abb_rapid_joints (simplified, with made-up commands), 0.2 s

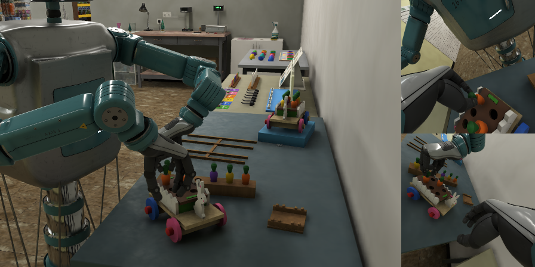R joints 66 43 -48 86 86 -76 -31, 540 -210 1042, 0 1 -100, 45 90 1, 30, tips 15 25 124, 24 69 125, 6 69 125. L joints 79 17 -82 81 112 -79 -76, 400 -6 988, -2 -4 -100, 71 71 -4, 5, tips 16 -33 124, 16 -59 125, 6 -45 63. Torso joints 363. Base. Camera 930 -806 1403, -45 84 -32, 88 47 0
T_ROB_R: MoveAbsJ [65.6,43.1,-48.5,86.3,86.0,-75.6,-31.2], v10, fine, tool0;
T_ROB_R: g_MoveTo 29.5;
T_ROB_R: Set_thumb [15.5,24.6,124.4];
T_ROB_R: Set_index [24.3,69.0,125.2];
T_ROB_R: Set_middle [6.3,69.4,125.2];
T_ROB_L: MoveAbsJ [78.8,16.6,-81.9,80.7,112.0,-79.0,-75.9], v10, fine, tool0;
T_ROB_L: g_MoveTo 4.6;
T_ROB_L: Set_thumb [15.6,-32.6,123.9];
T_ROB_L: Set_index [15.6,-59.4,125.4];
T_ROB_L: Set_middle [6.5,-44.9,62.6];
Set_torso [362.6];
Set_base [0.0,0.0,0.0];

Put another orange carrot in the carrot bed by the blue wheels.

T_ROB_R: g_MoveTo 29.8;
T_ROB_R: Set_thumb [16.1,23.9,124.8];
T_ROB_R: Set_index [24.2,69.0,125.2];
T_ROB_R: Set_middle [6.2,69.3,125.2];
T_ROB_L: MoveAbsJ [78.6,16.6,-82.0,80.6,111.8,-78.9,-76.0], v10, fine, tool0;
T_ROB_L: g_MoveTo 0.0;
T_ROB_L: Set_thumb [16.6,-37.7,122.9];
T_ROB_L: Set_index [16.6,-54.4,124.4];
T_ROB_L: Set_middle [6.5,-44.9,62.5];
Set_base [0.0,-0.1,0.0];
